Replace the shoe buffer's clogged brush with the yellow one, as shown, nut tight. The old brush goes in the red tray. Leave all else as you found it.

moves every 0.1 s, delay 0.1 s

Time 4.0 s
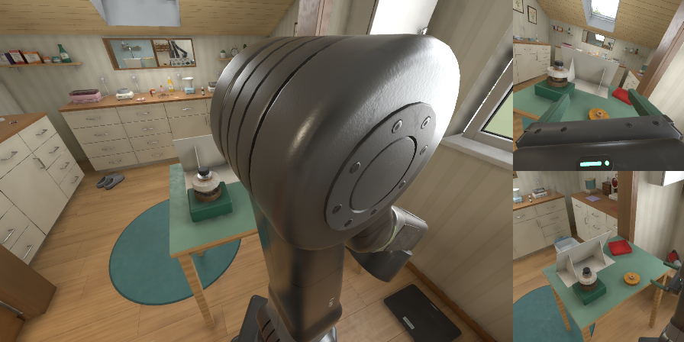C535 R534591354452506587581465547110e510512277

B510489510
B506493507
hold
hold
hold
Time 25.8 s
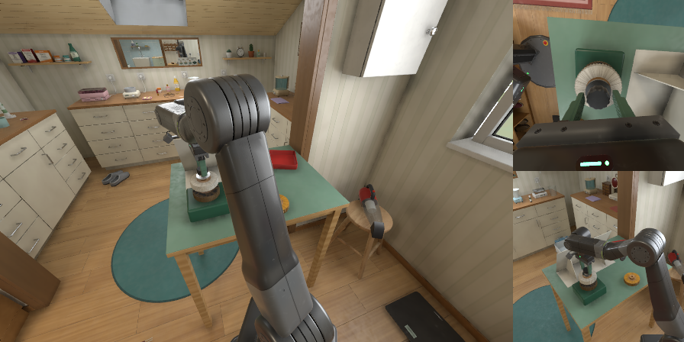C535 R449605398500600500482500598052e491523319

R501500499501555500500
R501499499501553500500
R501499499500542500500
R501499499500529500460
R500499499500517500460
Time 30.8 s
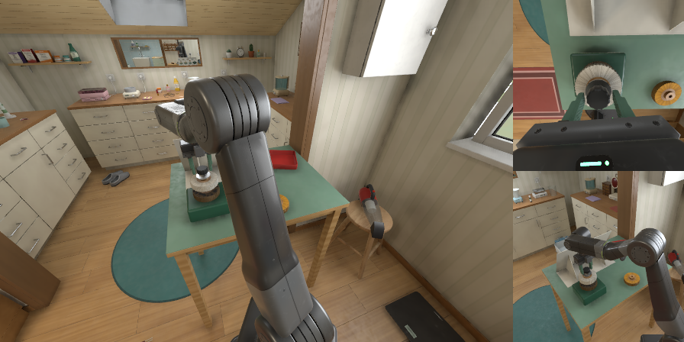C535 R449605398500600500592500540052e491523319

hold
R501499499500511500500
R501499499500524500500
R500499499501538500500
R500499499501547500500
R501499499500551501500
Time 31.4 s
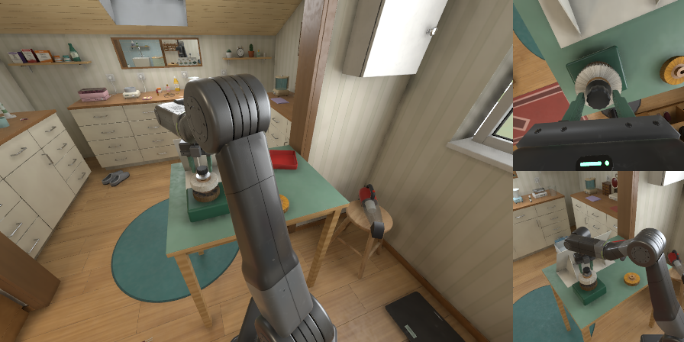C535 R449605398500600500599500490052e491523319

R501499500500552501500
R501499499500553500500
R501500499500553500500
R501500499500552500500
R501499499500552500500
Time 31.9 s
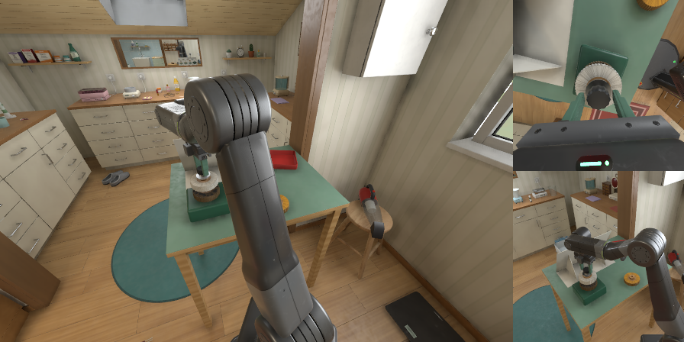C535 R449605398500600500539500408052e491523319

R501499499500552500500
R501499499500553500500
R501499499500553500500
R500499499500552500500
R500499499500552500500
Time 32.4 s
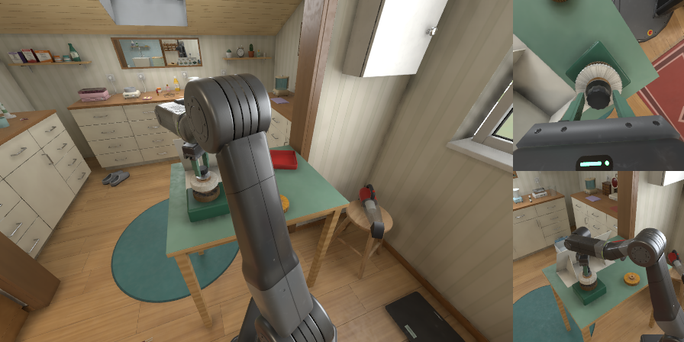C535 R449605398500600500445500416052e491523319

R501500499500550500500
R501500500500540500500
R501499500500528501460
R501499499500516501460
R501499499500508500460
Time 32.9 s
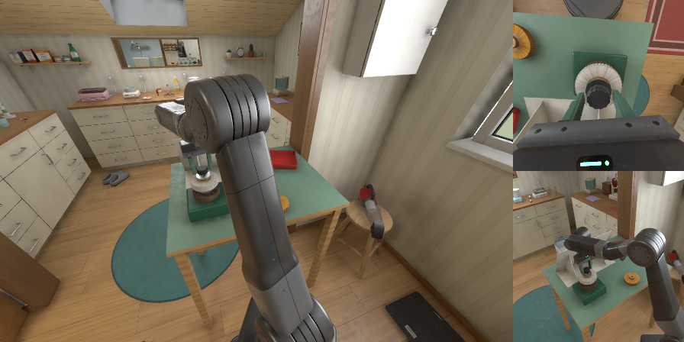C535 R449605398500600500410500457051e491523319

R501499499500503500460
R501499499500501500490
R501499499500500500490
R501499499500500500490
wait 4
R501499499500489500500
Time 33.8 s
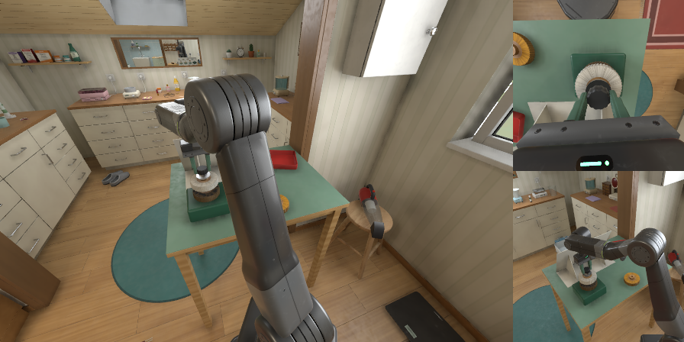C535 R449605398500600500408500460040e491523319

R501499499500476500500
R501499499500463500500
R501499499500453500500
R501499499500449500500
R501499499501448500500
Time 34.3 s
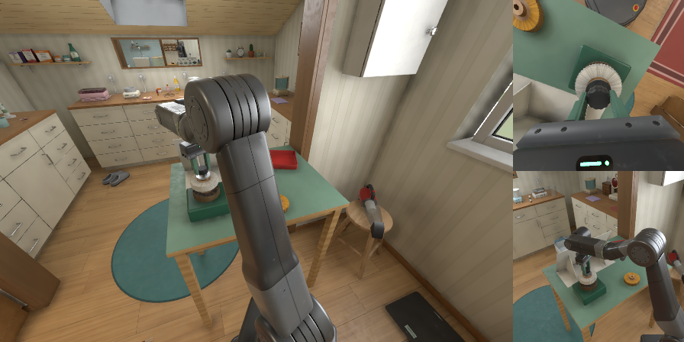C535 R449605398500600500447500415040e491523319

R501499499500448500500
R501499499500448500500
R501499499500448500500
R501499499500448500500
R501499499500448500500
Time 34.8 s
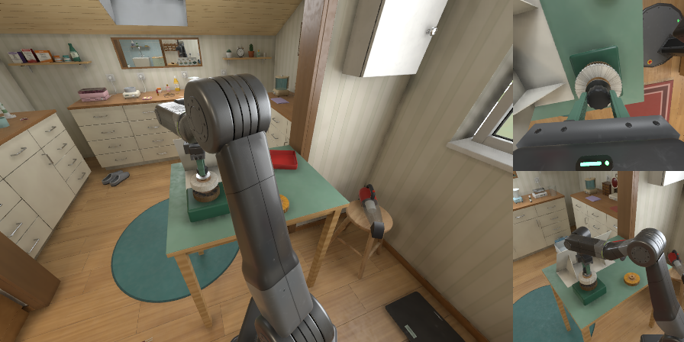C535 R449605398500600500540500408040e491523319

R501499499500448500500
R501499499500448500500
R500499499500448500500
R500499499500448500500
R501499499500450500500
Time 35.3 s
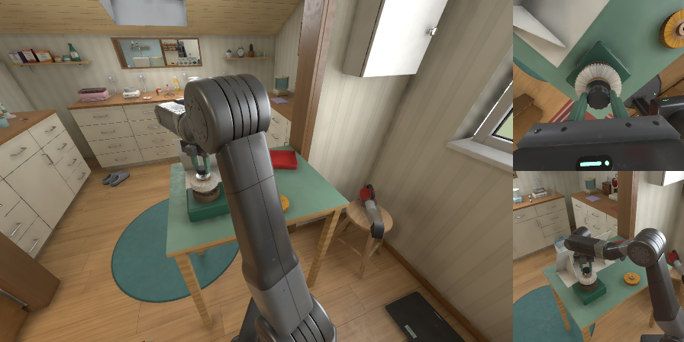C535 R449605398500600500598500481040e491523319

R501499499500459501500
R501499499500470501500
R501497499500483500500
R501496499
hold
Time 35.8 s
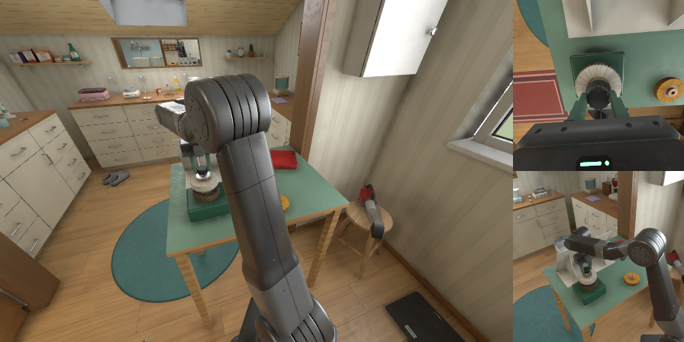C535 R449604398500600500593500537040e491523319

hold
hold
R501493499
R501485499
R503475500500502500500
R505470501500506500500
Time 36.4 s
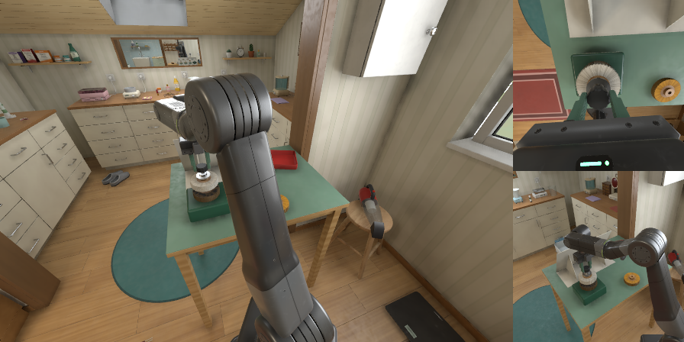C535 R449598398500600500593500536040e492522318

R512478503500514500500
R519491505500522500500
R525508508500530500500
R529522509500536500500
R532530510500539500500
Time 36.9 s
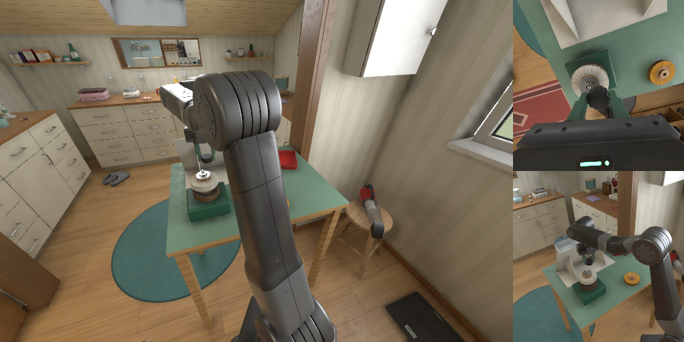C535 R458596401500600500600500499040e496521319

R533533510501539500500
R533535510501539500500
R532538509500539499500
R530542509500536499500
R527545508501533500500
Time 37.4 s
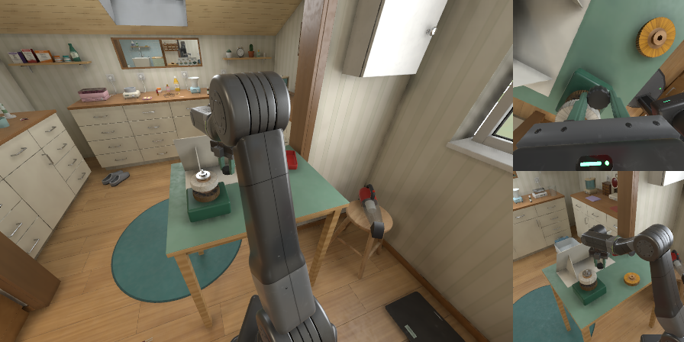C535 R476618408500600500569500428040e499523325

R523548506501528500500
R519550505500522500500
R513550503500515500500
R509546501501510500500
R504534500501505500500
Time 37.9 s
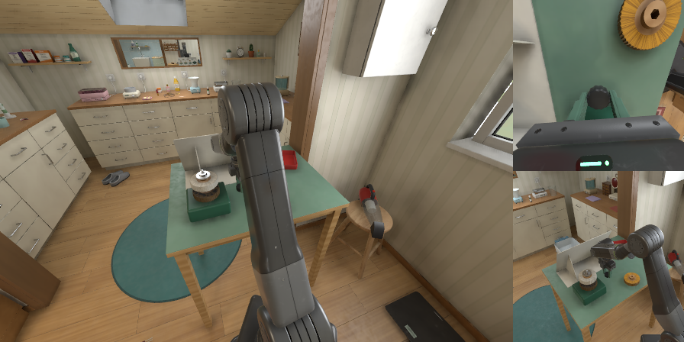C535 R485644411500600500538500408040e498530337

R502523499
R501514498
R501509499500500500522
R500504499
R500501499
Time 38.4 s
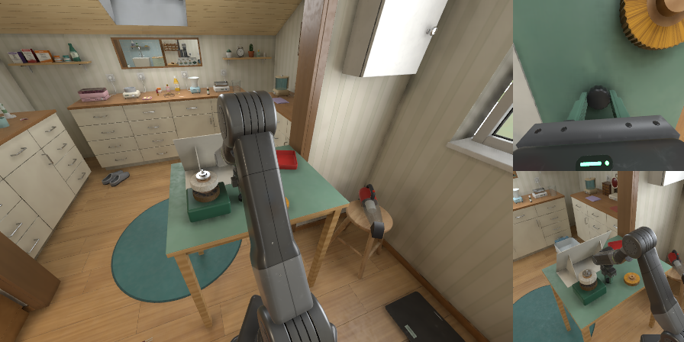C535 R485652411500600500537500407040e496533341

hold
hold
hold
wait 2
R501493499
R500484499500501500490
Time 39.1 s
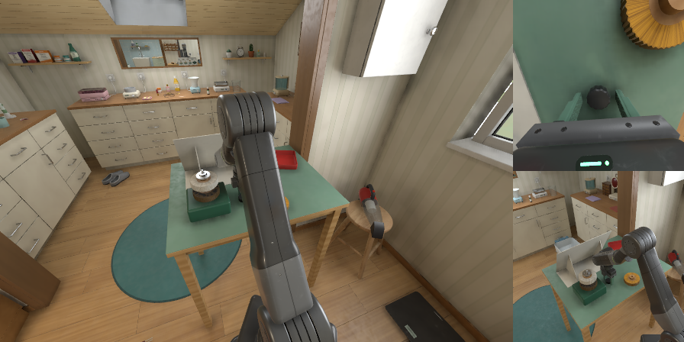C535 R485652411500600500537500407062e496533341

R498471498501507501500
R496460497501515503500
R494456495501526505500
R492458494501535507500
R490463494501540508500
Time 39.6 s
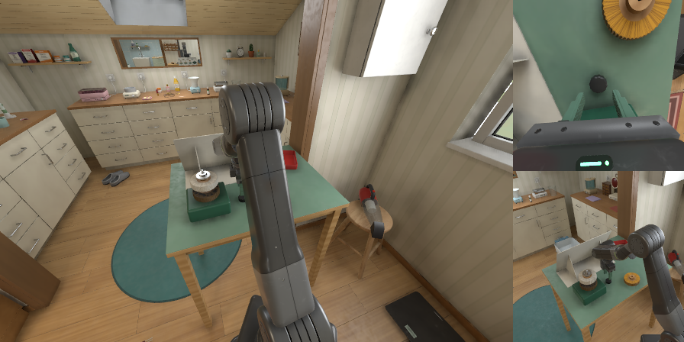C535 R483635410495600502508503400052e501525330

R490468493500541509500
R490472493498541510500
R490474494497540510500
R490475494496540511500
R489476493496540511500
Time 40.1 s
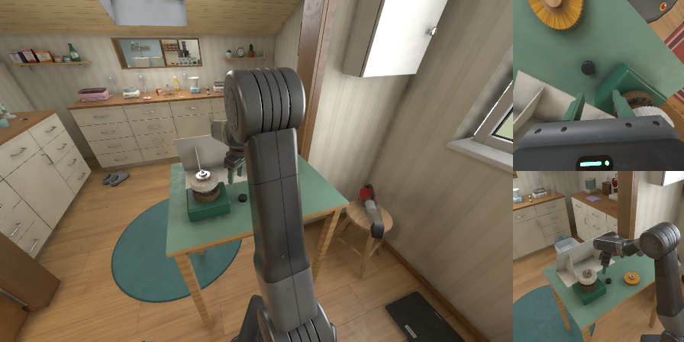C535 R477619407482598509438496422052e505520319

R490477493495540512500
R490478493493539512500
R491479494492539513500
R490479494491539513500
R490480494490538514500
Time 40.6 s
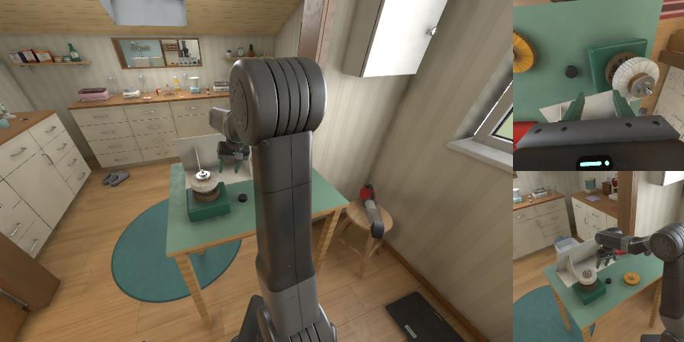C535 R471606403469594516405469493052e509516310

R489480494490537514500
R490481494489537515500
R490481493487537515500
R490483494486537516500
R489484494486536516500
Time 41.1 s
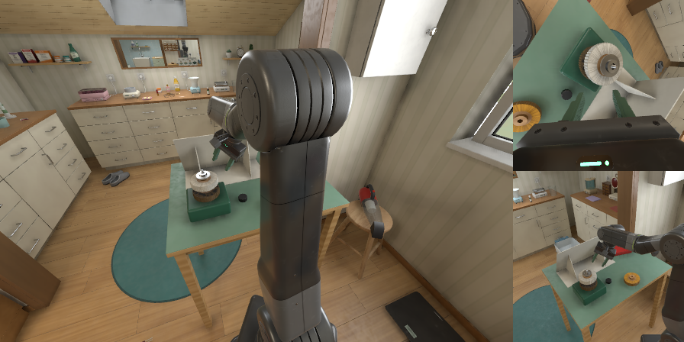C535 R465597401458588521430454555052e512514302

R489485494485535517500
R488486494484534518500
R488489495483533518500
R488491495482533518500
R487495495481532518500
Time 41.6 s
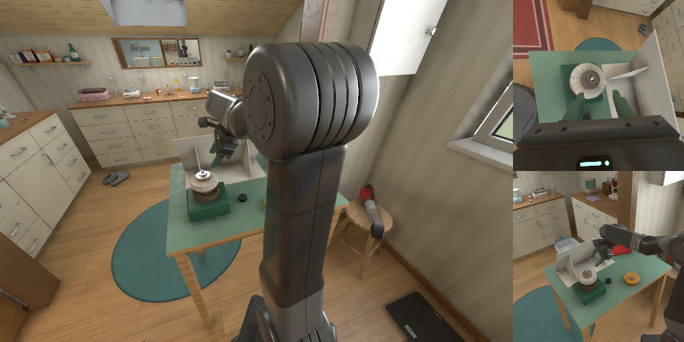C535 R458590398445579527501468595052e514513296

R486501496481530518500
R487511498484525515500
R489519500487519512500
R492520500493511507500
R496515501497504503500
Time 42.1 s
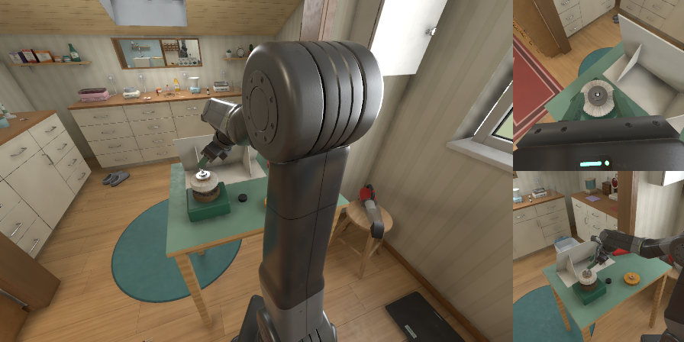C535 R452596397439573531544499590052e513513298

R498507500
hold
R501500499
hold
R501500499
R498504500
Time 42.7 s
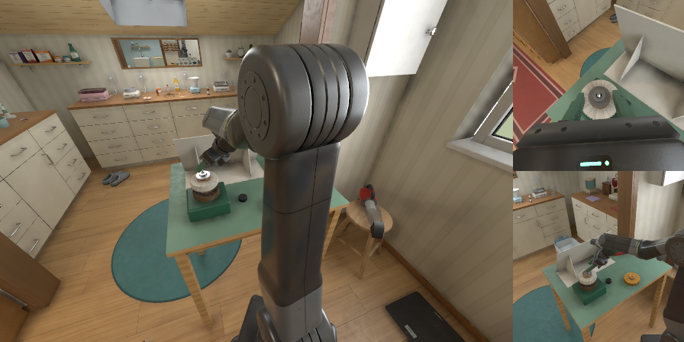C535 R451598397438573530544500590052e512514299

R496509501
R494514503
R493517504
R494514503
R497509501500500500460
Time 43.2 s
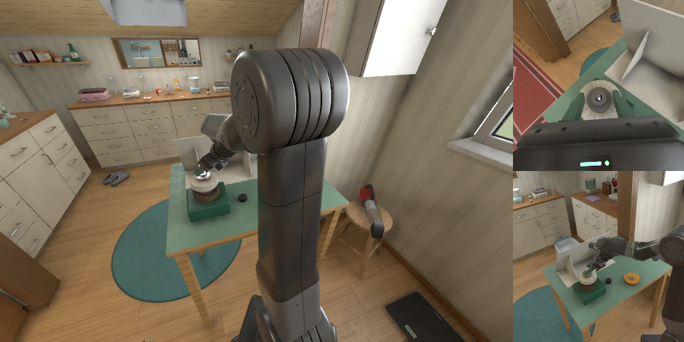C535 R448606399438573530544500590052e509515304

R499503500500500500460
R500501500500500500460
hold
R501500499
R501500499500500500467
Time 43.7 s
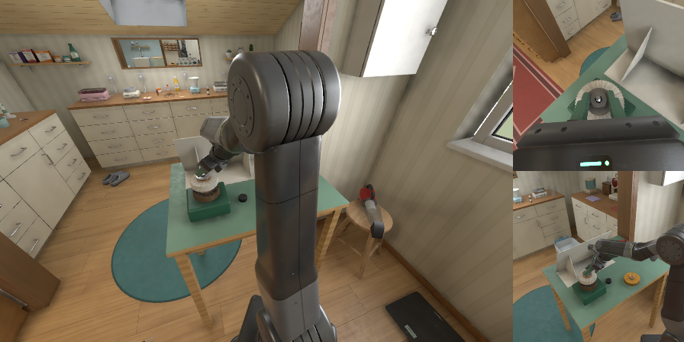C535 R447607399438573530544500590029e509515305

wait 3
R501493499
R501485499
R501472499
R502463499501501500500
R508464498501502500500
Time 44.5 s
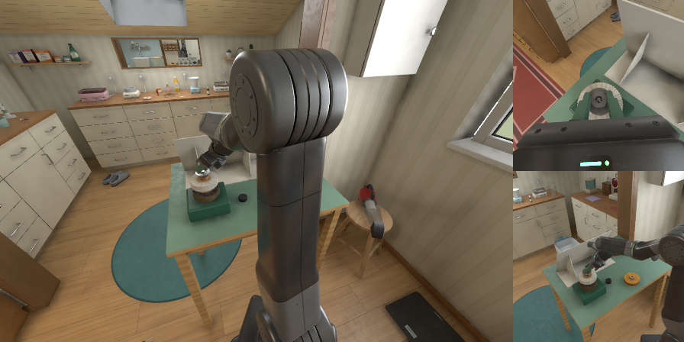C535 R447599399439573530544500590029e511514300

R514474496500503501500
R523495494500504501500
R531515493500505500500
R536530493500507500500
R538538492500508500500
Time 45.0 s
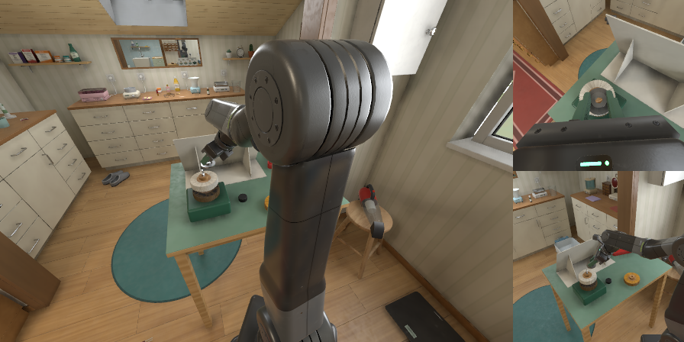C535 R458595397441573535551500586029e515513294

R539542491500507500500
R540542491500507499500
R539542492500508499500
R537543491500507500500
R533546492500506500500
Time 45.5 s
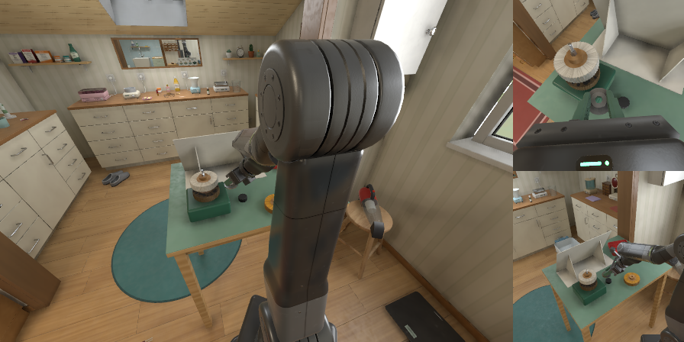C535 R479618393446572543562500578029e517513298

R528548494500505499500
R520549496500504499500
R513547497500503500500
R507537498
R503525499
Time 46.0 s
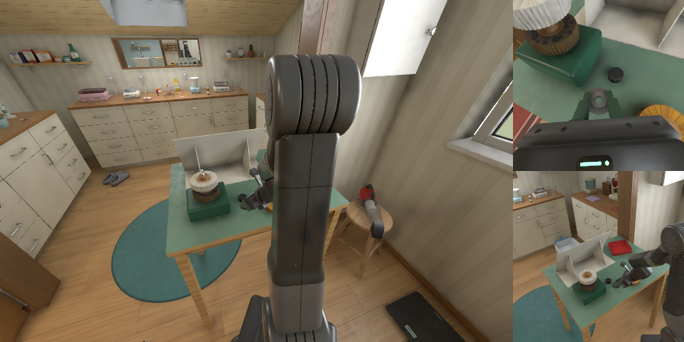C535 R490643390450572547568500573029e518518319

R501516499
R500510499500500500521
R500505499
hold
R500500499
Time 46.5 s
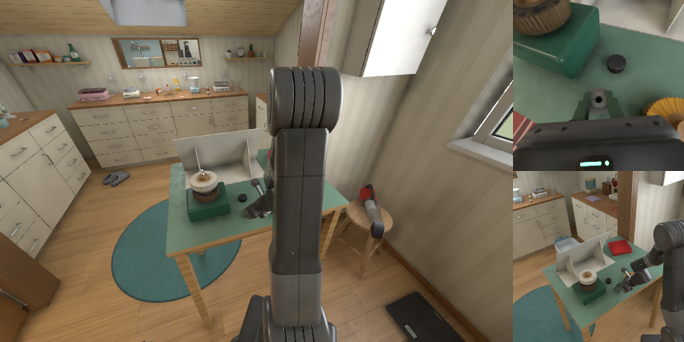C535 R490650390450573547568500573039e518521325

hold
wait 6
R500500500
hold
hold
hold
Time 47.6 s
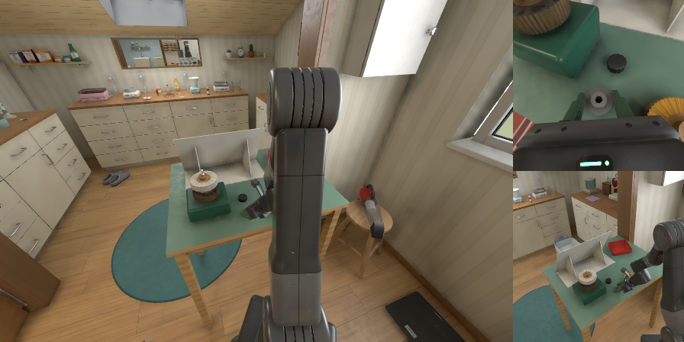C535 R490650390450573547568500573050e518521325

R502494497
R504486495500500500508
R503474493500499500500
R498463493500497500500
R486457497500495500500
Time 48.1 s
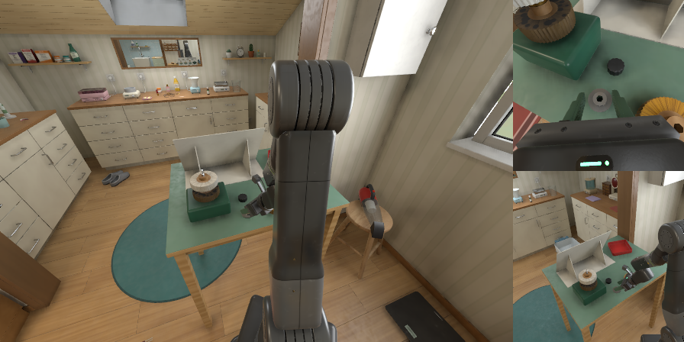C535 R490638388448572546566500575058e518516313

R475456502500494500500
R467458506500493500500
R464459508500493500500
R462461509500493500500
R462461509500492500500
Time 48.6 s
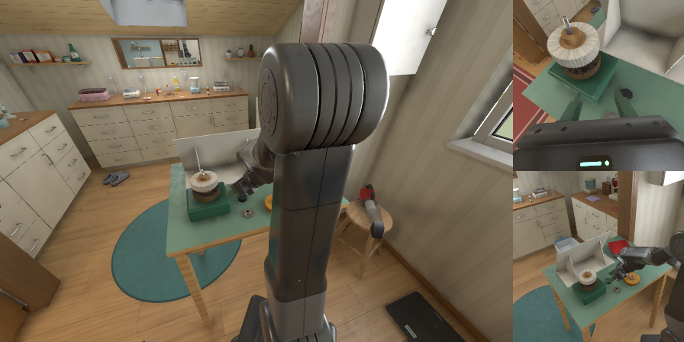C535 R474618391444573539557500582058e516513298

R463461509500492500500
R464463509500493501500
R465471509500493501500
R468481508500494500500
R477494507
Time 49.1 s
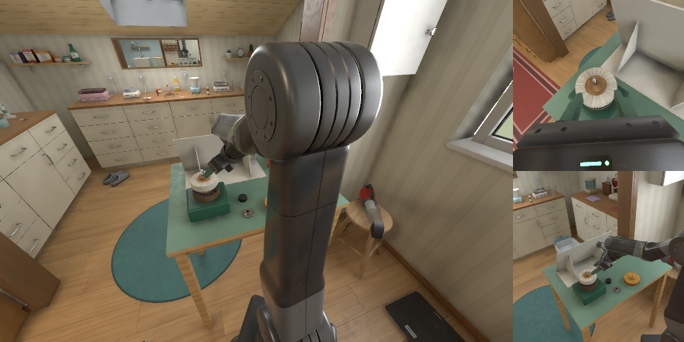C535 R455601396440573531546500589058e513513299

R487503504501498501500
R495505502
hold
hold
hold
hold
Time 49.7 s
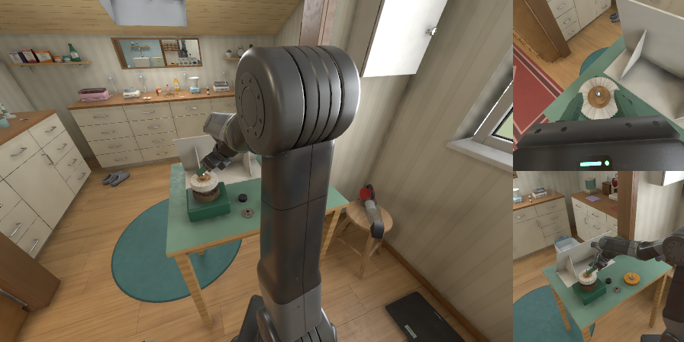C535 R451603397438573531544500590058e511514301

R498504500
R496509501
R494514503
R493517504
R494514503
R496509501500500500460
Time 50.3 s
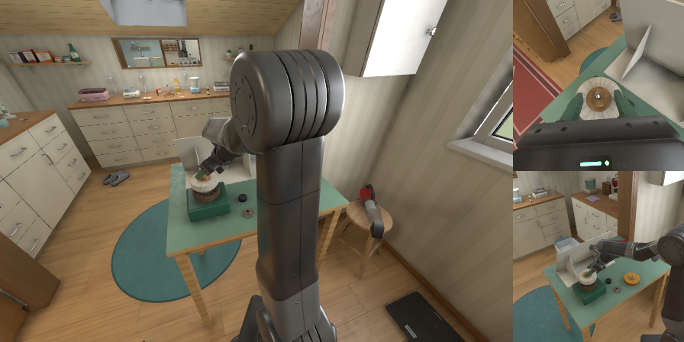C535 R448610399438573531544500590058e508515306

R499504500500500500460
R500501500500500500460
R501500499500500500460
R501499499500500500490
R501499499500500500490
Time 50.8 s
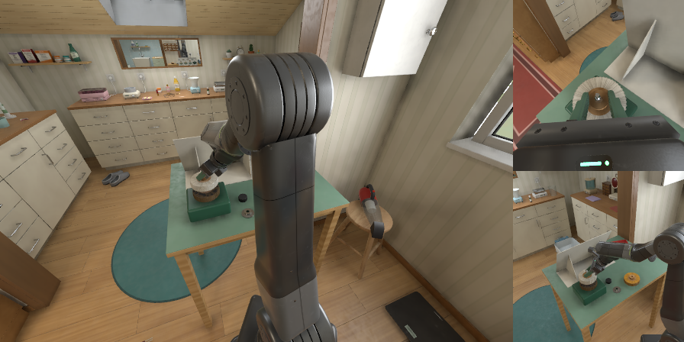C535 R447611399439573530544500590035e507516307

R501499500500500500490
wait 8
R501493499
R501486499
R501474499
R501464499
R502457499
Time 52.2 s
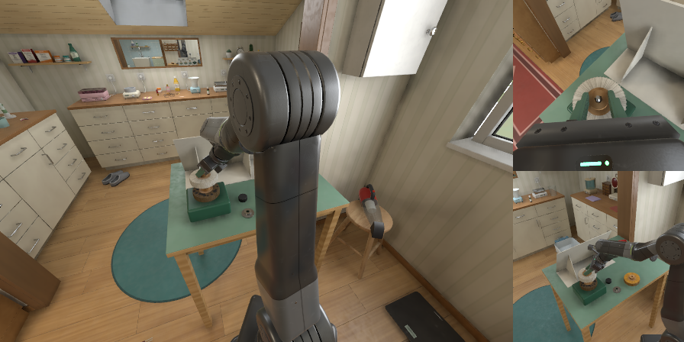C535 R447601399439573530544500590035e510514303

R503456500
R508460503500502500500
R515468507500504500500
R527486511500506501500
R536505515500508501500
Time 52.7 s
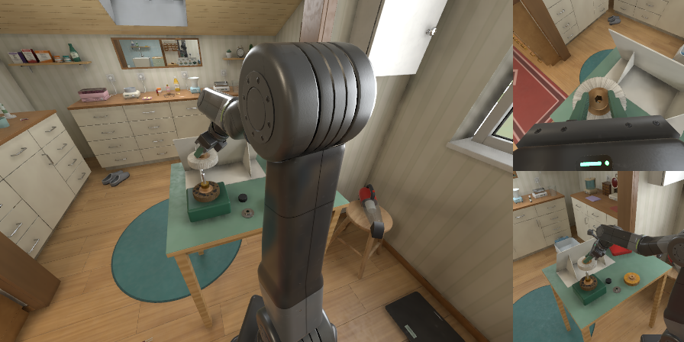C535 R452584402440573533548500588035e514513297

R542520519500509500500
R545527520500509499500
R545529519500509500500
R545529519500510500500
R545530519500510500500
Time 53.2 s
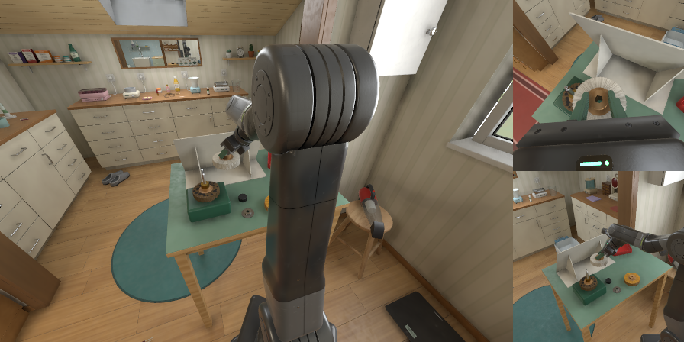C535 R477597413446573543563501578035e515514303

R545530519501510499500
R545529519501510499500
R545529518500510500500
R546529518500510500500
R546529519500510500500
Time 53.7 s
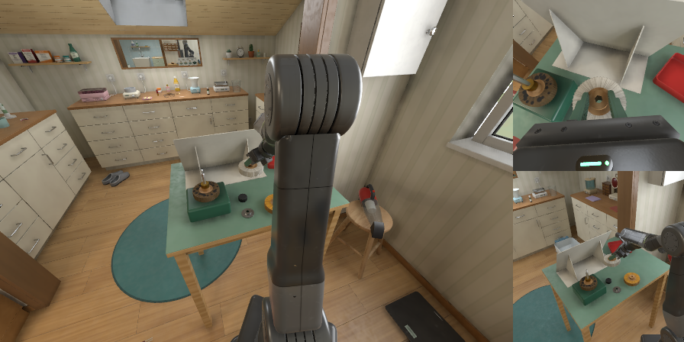C535 R498612423454573551575500567035e519517316

R545529519500509500500
R545529518500509499500
R545528518500510499500
R544528518500510500500
R538531516501509500500
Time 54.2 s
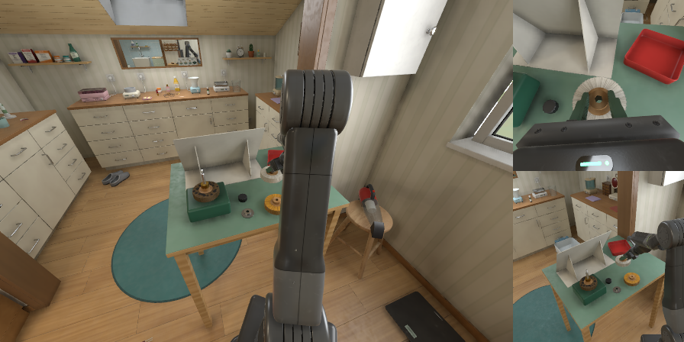C535 R523628433464573558585500553035e526524332

R531532512501507500500
R518527506
R508520502500502500500
R501514500
R500510499500500499521
